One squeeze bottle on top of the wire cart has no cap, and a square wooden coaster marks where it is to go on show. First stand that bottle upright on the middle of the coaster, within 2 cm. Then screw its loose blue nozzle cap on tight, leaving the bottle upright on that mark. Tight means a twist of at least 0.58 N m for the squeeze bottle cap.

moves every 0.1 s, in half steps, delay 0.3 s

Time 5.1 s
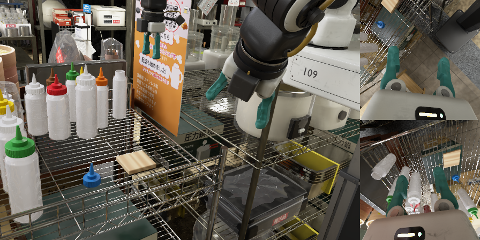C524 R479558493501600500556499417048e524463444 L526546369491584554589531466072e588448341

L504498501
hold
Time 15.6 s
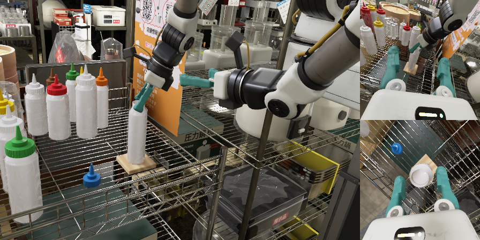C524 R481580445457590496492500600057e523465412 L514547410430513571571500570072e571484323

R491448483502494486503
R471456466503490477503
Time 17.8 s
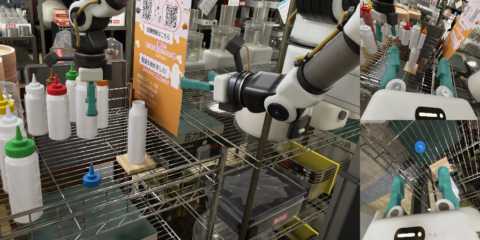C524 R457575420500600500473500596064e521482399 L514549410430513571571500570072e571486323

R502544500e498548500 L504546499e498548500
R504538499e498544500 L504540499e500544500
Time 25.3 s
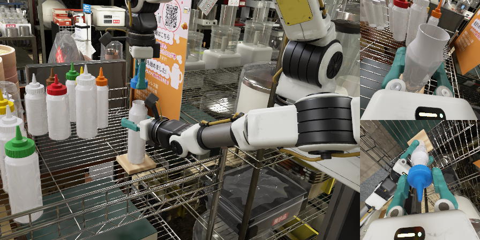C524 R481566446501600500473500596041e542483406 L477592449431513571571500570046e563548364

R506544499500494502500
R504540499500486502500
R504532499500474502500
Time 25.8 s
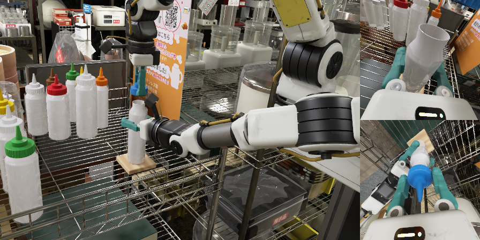C524 R481573446500600500471500596041e539485405 L477592449431513571571500570046e563548364

R502504500500434500500
R502500500498422502500
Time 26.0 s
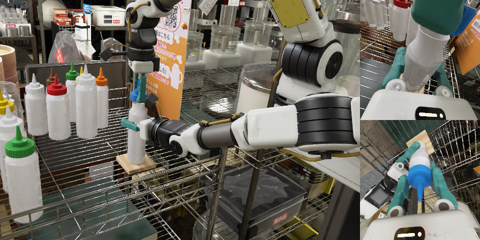C524 R481575446500600500464500593041e538485406 L477592449431513571571500570046e563548364

R502500500498418502500
R504500499500416500500
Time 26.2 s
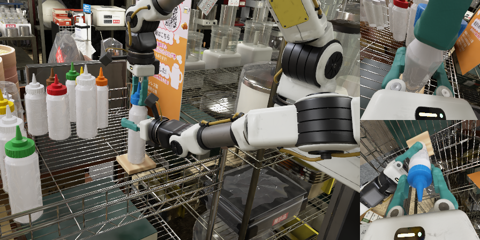C524 R482577446501600500445500583041e538485408 L477592449431513571571500570046e563548364

R504500499500416500500
R502500500500420500500e498496512
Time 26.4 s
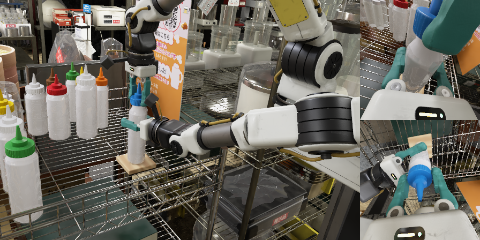C524 R481577446500600500430500571041e538484409 L477592449431512571571500570046e563548364

R502500500500424500500
R502502500500436500500e493504497
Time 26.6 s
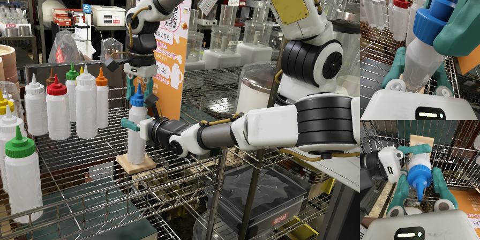C524 R481578446500600500412500548041e539483411 L477592449431513571571500570046e563548364

R504502499500450500500
R504500499500472500500
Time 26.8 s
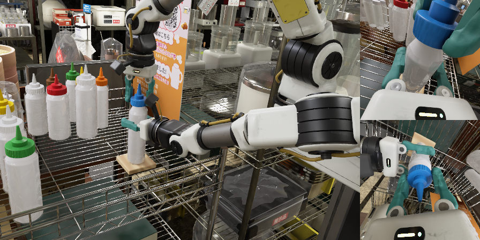C524 R481578446500600500401501516041e539483413 L477592449431512571571500570046e563548364

hold
hold
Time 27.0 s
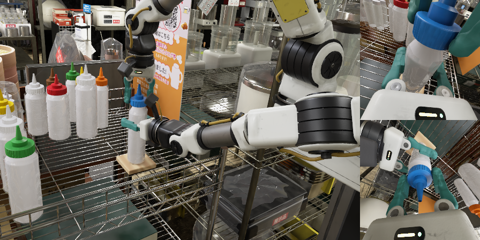C524 R481578446501600500400501499041e538483413 L477592449431513571571500570046e563548364

hold
R504502499
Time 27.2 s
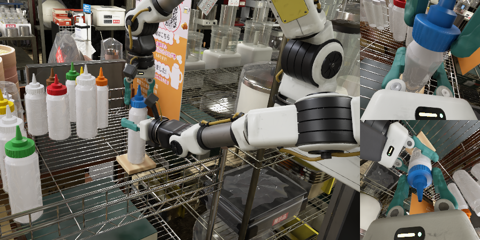C524 R481579446501600500401501488041e538483413 L477592449431512571571500570046e563548364

R504506499500508500500
R504506499500544500500
R504502499500588500500
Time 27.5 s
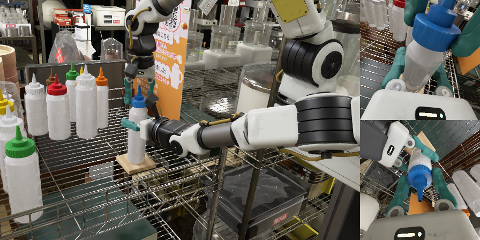C524 R481579446501600500401501487041e538483413 L477592449431512571571500570046e563548364

R504502499500614500500
R504502499500620500500
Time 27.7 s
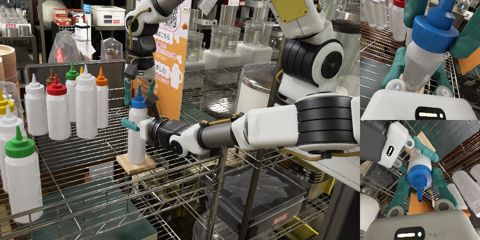C524 R481579446500600500401500488041e538483413 L478592449431513571571500570046e563548364

R504502499502622500500
R504502497502622498500
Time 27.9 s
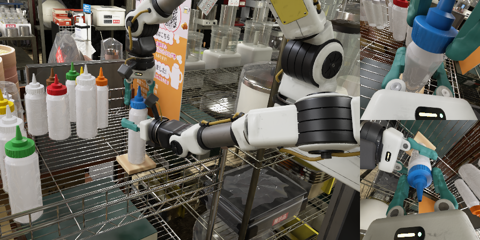C524 R481579446500600500401500514041e538484411 L477592449431513571572500570046e563548365

R504502497500622498500
R504502497500624500500
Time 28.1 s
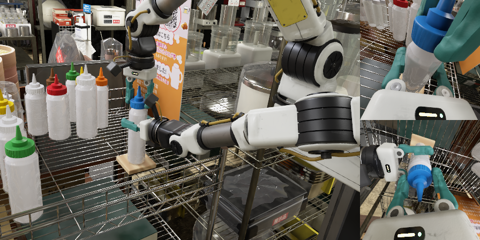C524 R481579446500600499414500552041e537486408 L477592449431513571571500570046e563548365

R504504499500622500500
R504504499500622500500
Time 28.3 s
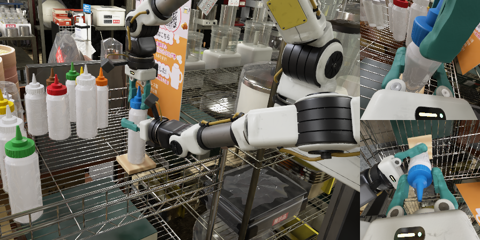C524 R481579446500600500441500581041e536488405 L477592449431513571571500570046e563548365

R504502499500622500500
R502502498502622498500
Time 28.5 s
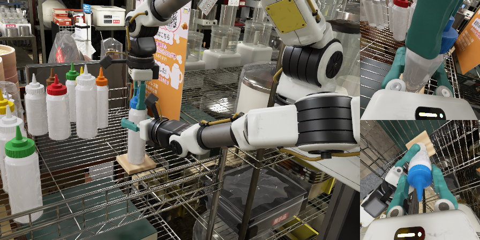C524 R481579445500600499478501598041e535490402 L477592449431513571571500570046e563548365

R502504498500622498500
R502504498500624500500
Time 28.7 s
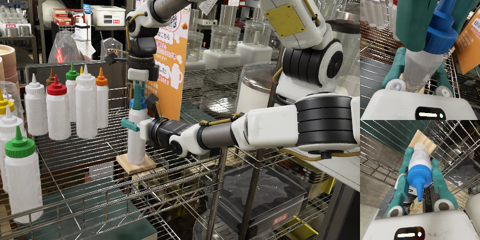C524 R481580445500600499519501598041e535492399 L477592449431513571572500570046e563548365

R502504500500622500500
R502502500502622500500
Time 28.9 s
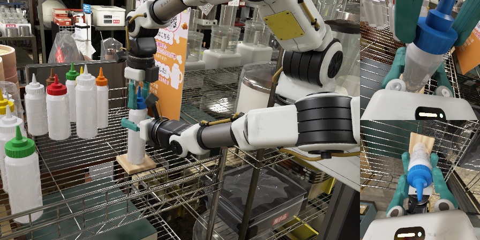C524 R481580445500600500555500583041e534495396 L477592449431513571571500570046e563548365

R502502500502624500500
R502502500502622500500
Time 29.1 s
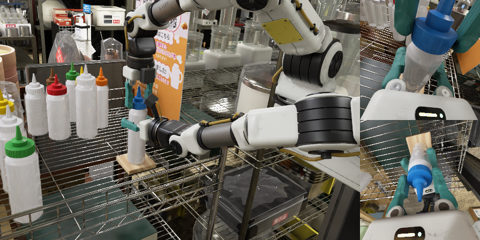C524 R481580445500600499589500545041e533500392 L477592449431513571571500570046e563548365

R502504500500622500500
R502504500500622500500
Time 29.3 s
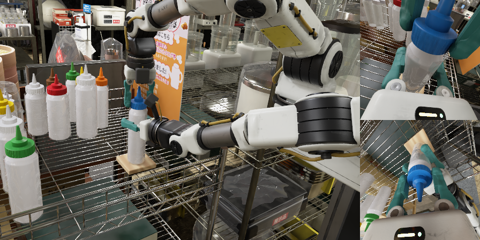C524 R481580445500600499599500516041e532501391 L477592449431513571571500570046e563548365

R502504502500622500500
R502504502500618500500
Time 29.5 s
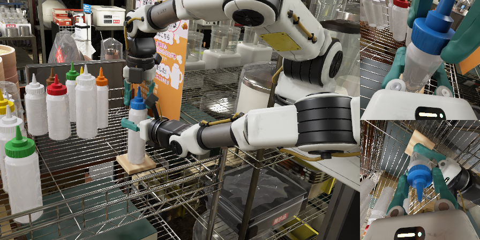C524 R481580445500600500597500476041e532504389 L477592449431513571572500570046e563548365

R502502502500608500500
R502502500500592500500
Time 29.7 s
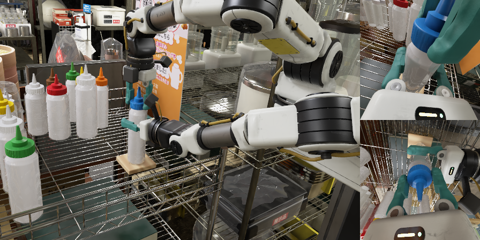C524 R481580445500600500579500439041e531507388 L477592449431513571571500570046e563548365

R502504500500574500500
R502504500500558500500
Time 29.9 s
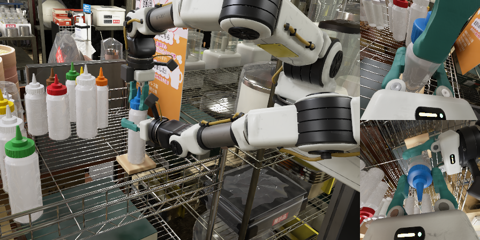C524 R481580445500600499550499414041e531509387 L477592450431513571572500570046e563548365

R502502500500538500500
hold
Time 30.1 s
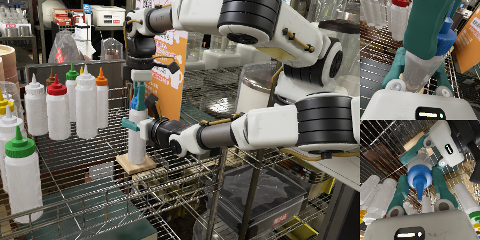C524 R481580445500600499523499403041e531511386 L478592450432513572573500568046e563548364

hold
hold
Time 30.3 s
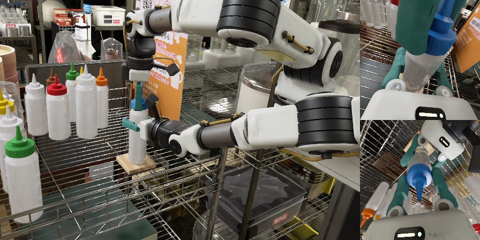C524 R481580445500600499501499400041e530513386 L478592450432513572573500568046e563548364

R504502499500522500500
R504502499500536500500
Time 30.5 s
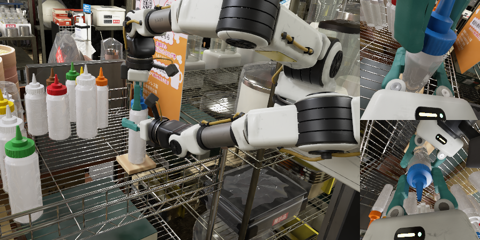C524 R481580445500600500498500400041e530513386 L478592450432513572572500569046e563548364

R506502499500540500500
R506502499500536500500
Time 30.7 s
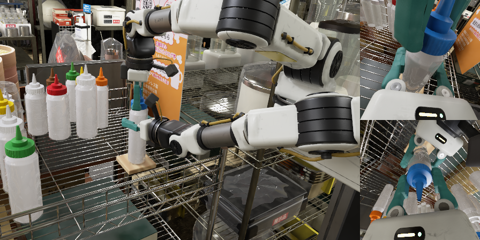C524 R481580445500600500498500400040e530513386 L478592450431513572572500569046e563548364

hold
R504502499500516500500
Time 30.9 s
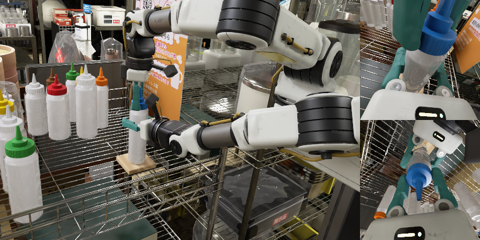C524 R481580445500600500486500401041e530514385 L478592449432513572573500568046e563548364

hold
hold
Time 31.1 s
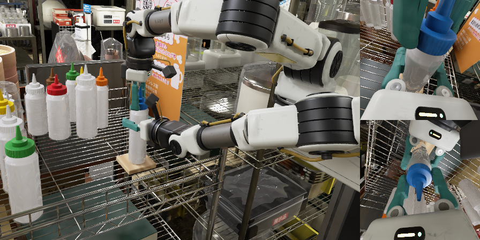C524 R481580445500600500479500402040e530514385 L478592449433513573574500568046e563548364

R502502500500508500518 L496496499500492502526
hold
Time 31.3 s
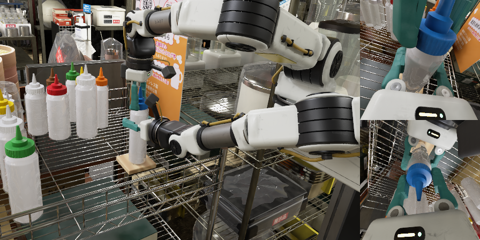C524 R481580445500600500476500403040e530514385 L478592449433513573574500568046e563548364

hold
L498498498500494500500
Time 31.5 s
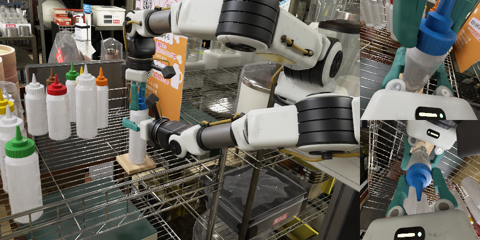C524 R481580445500600500476500403040e530514385 L478592449433513573574500568046e563548364

R504500499
hold
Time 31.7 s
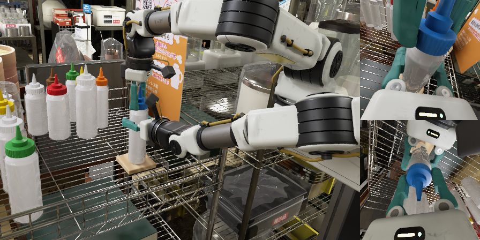C524 R481580445501600500476500403043e530514385 L478592449432512573573500568046e563548364

R504494499 L506498499
R502482500 L513496490
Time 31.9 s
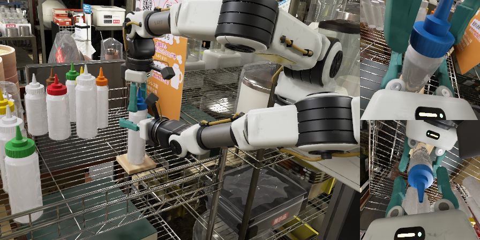C524 R481581446501600500473500404058e530514385 L477592449431512571572500569072e563548364

R502466500 L523494478
R502438500 L542490457
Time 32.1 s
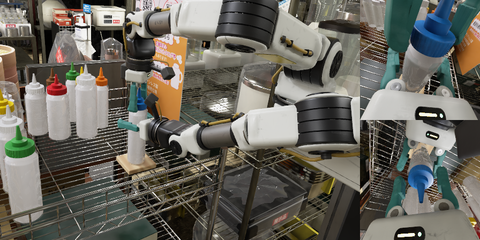C524 R481581445501600500473500404058e530514385 L477592449431512571572500570072e563548364

R504414497 L562486440
R504400499 L572484429
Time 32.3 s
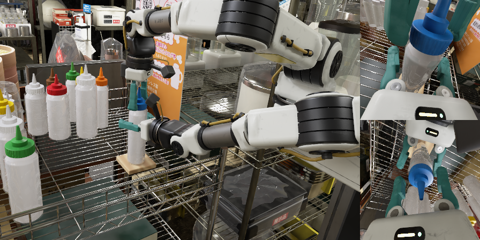C524 R481579446500600500473500404058e530514385 L478592448431512571572500570072e563547363

R504402499 L571486431
R504424501 L553488448
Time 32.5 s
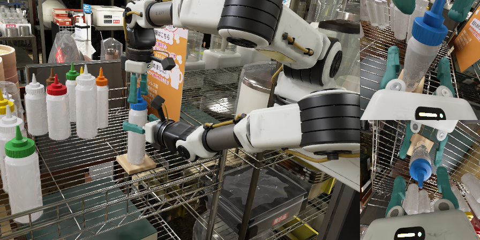C524 R481573446500600500473500404058e531512385 L483591444430512571571500570072e562545358

R502448502 L536492467
R502474502 L518496485
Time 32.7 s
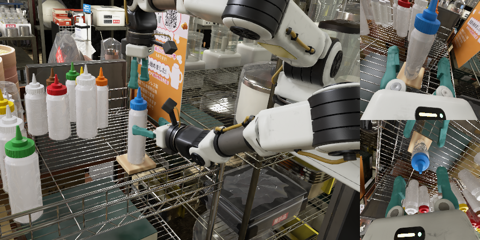C524 R481563445500600500472500404058e533508385 L490590437430513571571500570072e561539349

L509496495
hold
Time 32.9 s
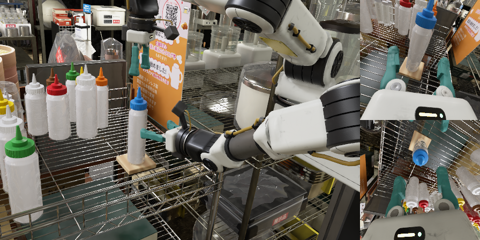C524 R481556445500600500473500404058e534506386 L494589432430512571571500570072e562535342

hold
hold
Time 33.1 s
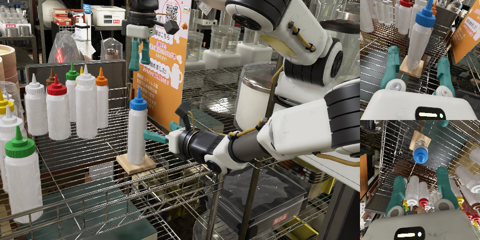C524 R481554446501600500472500404058e534505387 L496589431430513571571500570072e563534340

hold
hold
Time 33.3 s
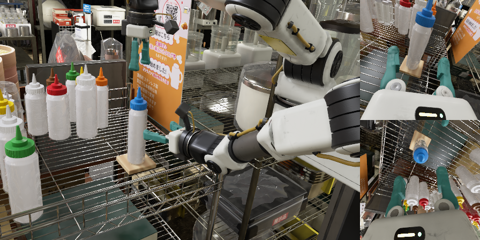C524 R481554446501600500473500404058e534505387 L496589431431512571571500570072e563534340

hold
hold
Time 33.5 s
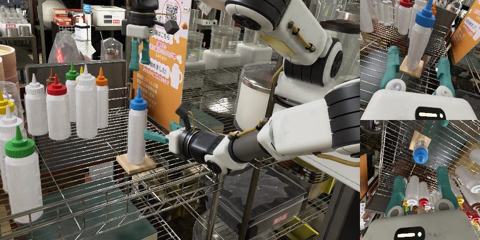C524 R481554446501600500473500404058e534505387 L496589431431512571572500570072e563534340

hold
hold
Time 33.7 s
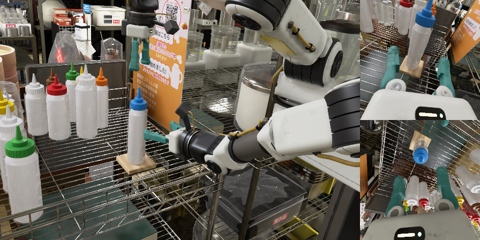C524 R481554446501600500473500404058e534505387 L496589431431512571572500570072e563534340

hold
hold
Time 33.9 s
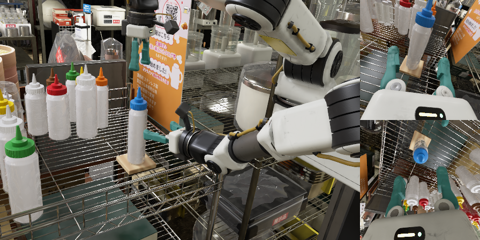C524 R481554446501600500473500404058e534505387 L496589431431512571572500570072e563534340

done
